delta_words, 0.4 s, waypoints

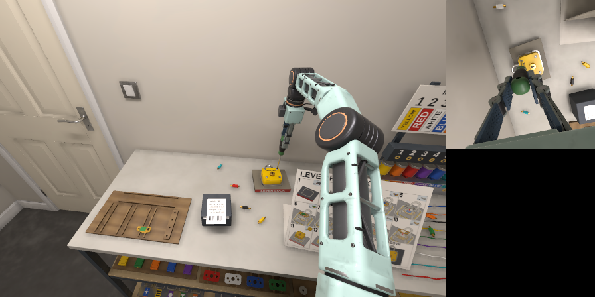R 265 527 696, 1 100 6, -6 6 -100, 31. Base. Camera 772, 0 63 77, 100 0 0

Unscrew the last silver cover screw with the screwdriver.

R down 2 near 1 tipnear 1 ccw 48 tipright 2 close 31 B500500500
